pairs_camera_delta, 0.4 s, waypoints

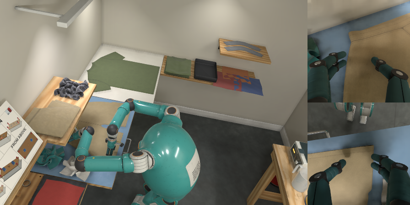R -295 354 1873, -12 75 65, -23 61 -76, 60, tips 0 -40 146, 12 37 146, -12 37 146. L -608 251 1939, -73 24 64, 52 -40 75, 60, tips 0 39 146, 12 -38 146, -12 -38 146. Base. Camera 2351, 13 -75 -64

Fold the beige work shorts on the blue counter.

R: position x=-8 y=+18 z=-3 rotation rx=-0.2 ry=-0.3 rz=+0.2 thumb thumb_x=+0 thumb_y=+0 thumb_z=+0 index index_x=+0 index_y=+0 index_z=+0 middle middle_x=+0 middle_y=+0 middle_z=+0 | L: position x=-6 y=-1 z=+7 rotation rx=+0.0 ry=+0.0 rz=+0.1 grip=+1 thumb thumb_x=+0 thumb_y=+0 thumb_z=+0 index index_x=+0 index_y=-1 index_z=+0 middle middle_x=+0 middle_y=-1 middle_z=+0 | base forward=-1 left=+0 turn_left=+0.0
